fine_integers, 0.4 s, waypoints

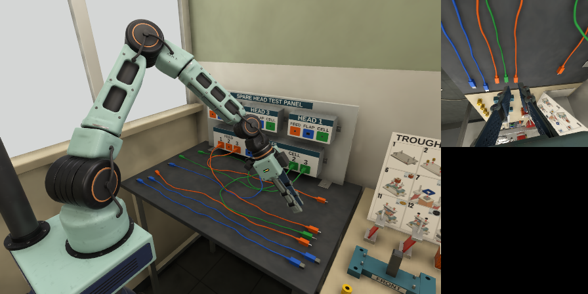R 477 -302 97, 15 -54 -82, 96 26 0, 22. Base. Camera -134 -508 570, 71 57 -41, 62 -79 -3
47717,-30197,9656,15898,20809,-4878,2200,0,0,0

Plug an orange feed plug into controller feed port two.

43675,-33551,7254,18494,18968,-5747,2200,3,1,0
